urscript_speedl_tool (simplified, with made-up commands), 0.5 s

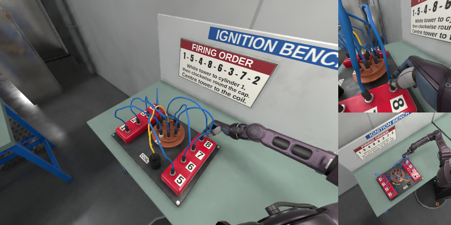R 161 492 346, -73 67 -11, -16 -1 99, 0, tips 13 32 105, 14 45 106, 5 37 56, -8 34 51, -18 34 45. Base. Camera 1425, 0 71 70, 100 0 0

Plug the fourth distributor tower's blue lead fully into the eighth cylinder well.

speedl(in_tool([-0.002, 0.002, 0.006, 0.03, -0.07, 0.04]), a=5)
rq_move(254)
set_thumb([-0.001, -0.013, 0.007])
set_index([-0.003, 0.015, 0.007])
set_middle([0.000, 0.000, 0.000])
set_ring([0.000, 0.003, -0.001])
set_little([-0.002, 0.000, 0.001])
set_base([0.000, 0.000, 0.000])
